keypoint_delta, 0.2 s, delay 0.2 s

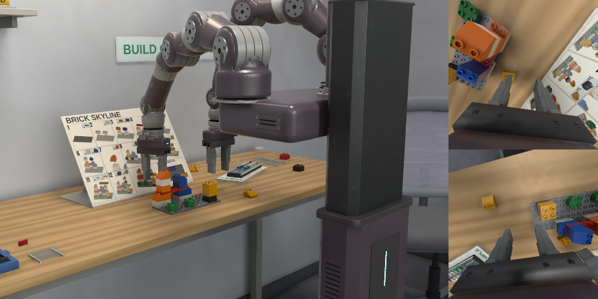R -20 383 1664, -2 100 1, -73 -1 -68, 47. L -222 405 1652, 0 100 0, -92 0 40, 46. Base. Camera 1261, 0 19 98, 100 1 0

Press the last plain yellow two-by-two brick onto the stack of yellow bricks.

R544490583493499508492500509 L543511508501501499501500499 B500500500
